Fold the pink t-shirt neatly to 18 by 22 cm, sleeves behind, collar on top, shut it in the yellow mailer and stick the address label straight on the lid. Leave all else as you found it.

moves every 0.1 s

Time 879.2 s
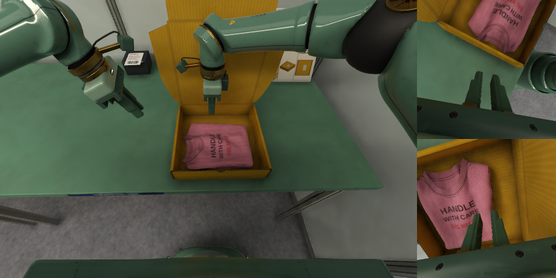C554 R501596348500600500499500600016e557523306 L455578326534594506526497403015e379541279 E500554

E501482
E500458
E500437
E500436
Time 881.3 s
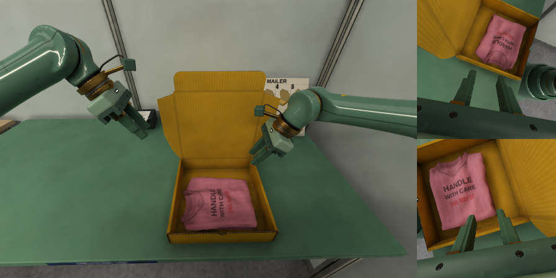C538 R535592343452587507508497600035e608533286 L459562338551586505515497401035e386542283 E500538

R531487501501502517500 L507471517501503494500
R530485502501502516500 L508469517502503495500
R530484506502502516500 L509466517502502495500
R530484510502502517500 L510463517501502494500
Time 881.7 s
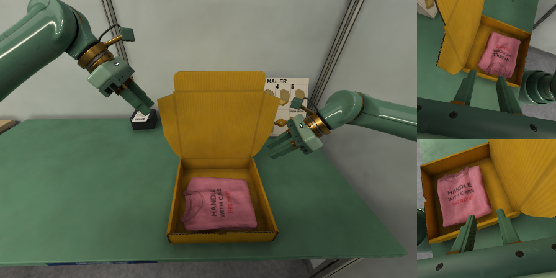C538 R548585345432573511512496599035e620539276 L462548345557582504511497401035e393537288 E500538

R529484514501503517500 L511462518501502494500
R527485518501503517500 L512464519502503495500
R521487521502502517500 L513471520502503495500
R514489524502502516500 L513478522502502495500
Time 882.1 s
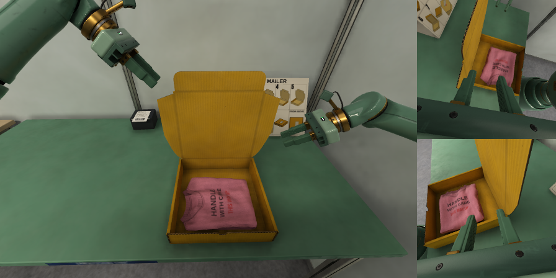C538 R558579353417553514516498599035e622545274 L468534354564577502506498400035e404529294 E500538

R505492529502502516500 L512486526502502494500
R498495533501502514500 L510493529502503494500e541495512
R494498531501502511500 L508499525502502495500e539496512
R493498525501502508500 L506501518501501496500e533494508
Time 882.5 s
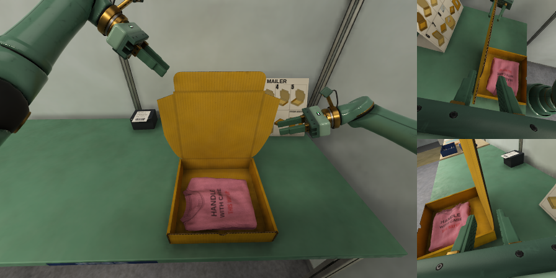C538 R558578366408536517518500598035e613550282 L472532365570571501502500400035e420525299 E500538

R495499513 L503501509
hold
hold
hold
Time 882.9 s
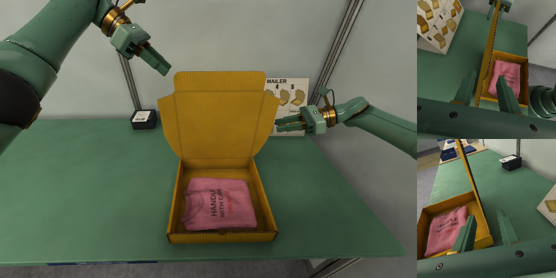C538 R557577368408534518519500598035e609551286 L472532366571571502502500400035e425524300 E500538

L500499500500500500500
hold
L502501499500500500497
R500499499 L505505499
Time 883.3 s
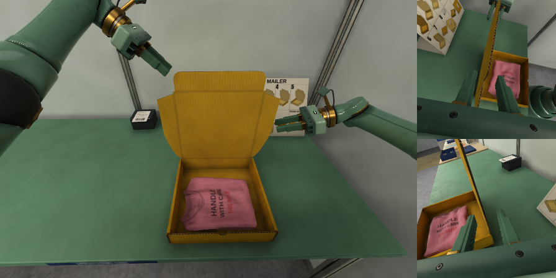C538 R557577368408534518519500598035e610551286 L473532366571571501502500400032e426524300 E500538

L510510500500500500495
L514514500
L517515500500500500494
L517515499
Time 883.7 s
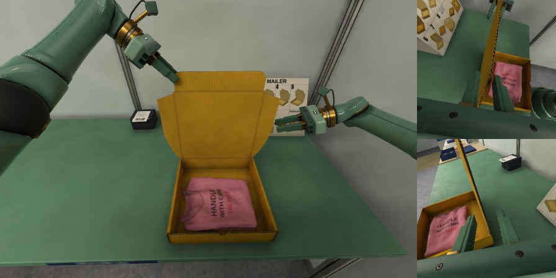C538 R557577368408535518519500598035e610551285 L479538366571571501502500400021e425529301 E500538

L515513499500500500497
L511510500
L506506500
L502502499
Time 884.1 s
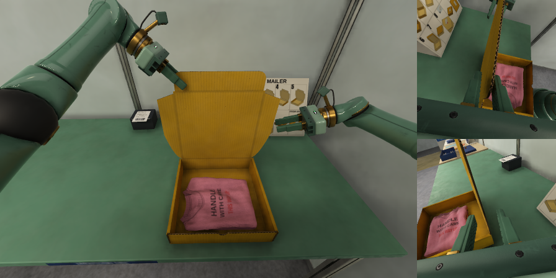C538 R557577368408534518519500598035e610551285 L483542367571571501502500400018e426533302 E500538

hold
hold
L500499499500500500490
hold
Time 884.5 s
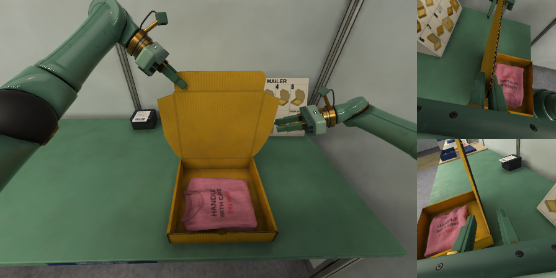C538 R557577368408534518519500598035e610551286 L483542366571571501502500400006e426533302 E500538

hold
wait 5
L500500499503500500500
L500500499506500500500
L499500498510500500500
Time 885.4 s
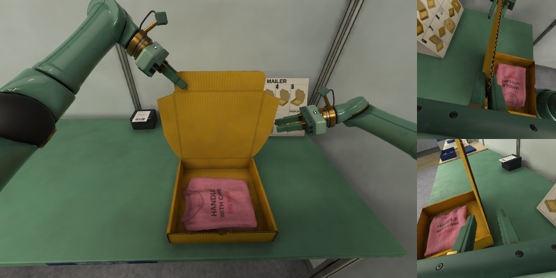C538 R557577368408534518519500598035e610551286 L483542366571571504502504400006e423534302 E500538

L499500497514500500500
L500500497517500501500
L500500497517500501500
L500501497517500500500
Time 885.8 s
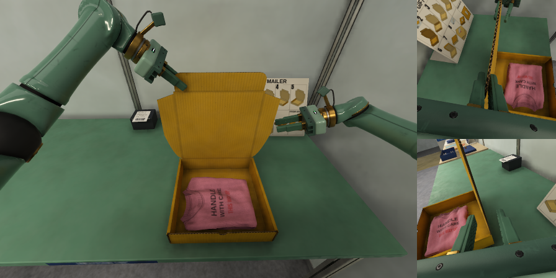C538 R557577368408534518519500598035e610551286 L483542365570568520502526403007e414542300 E500538

L500501497518500500500
L500502497518500500500
L500502498518500500497
L500503499518500501506
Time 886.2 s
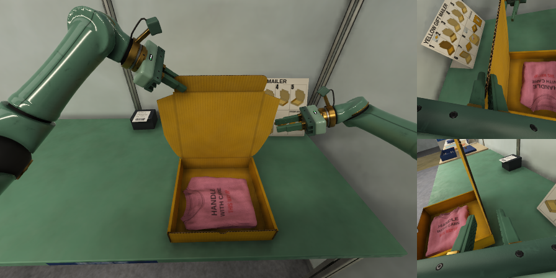C538 R557577368408534518519500598035e610551286 L483543364570561536501549413003e407550297 E500538

L501502498518500500505
L500501497518499500500
L500501497518500500497e493524492
L500502499518500500500
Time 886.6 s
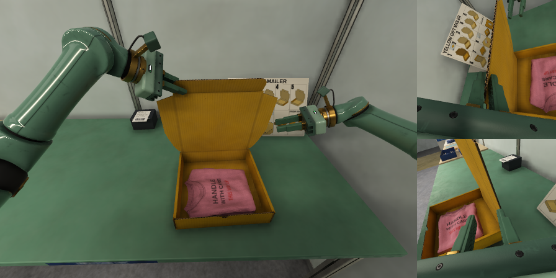C538 R557577368408534518519500598035e610551286 L483544363570551551501570428004e403558294 E500538

L501502499518500500504
L500501498519500500500
L500501497519500500497
L500502498518500500500
